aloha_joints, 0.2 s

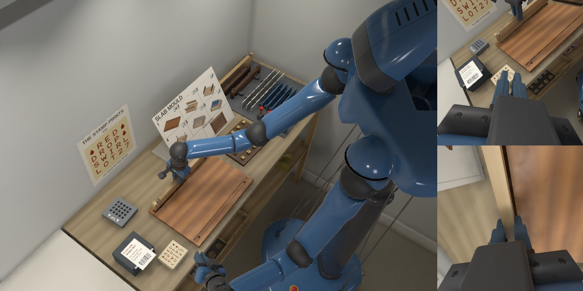R joints -13 42 50 -5 -88 139, 668 -97 71, 8 -8 -99, -81 57 -11, 18. L joints 35 20 88 64 -106 -110, 553 307 194, 39 -79 -48, -88 -15 -46, 10. Torso joints 756. Base. Camera 496 893 1580, 0 -62 -79, -100 -2 2
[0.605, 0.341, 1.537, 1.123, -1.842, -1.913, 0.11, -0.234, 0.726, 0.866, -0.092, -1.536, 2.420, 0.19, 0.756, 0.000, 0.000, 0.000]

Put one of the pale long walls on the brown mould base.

[0.606, 0.340, 1.540, 1.123, -1.842, -1.913, 0.11, -0.240, 0.732, 0.842, -0.096, -1.521, 2.426, 0.00, 0.756, 0.000, 0.000, 0.001]
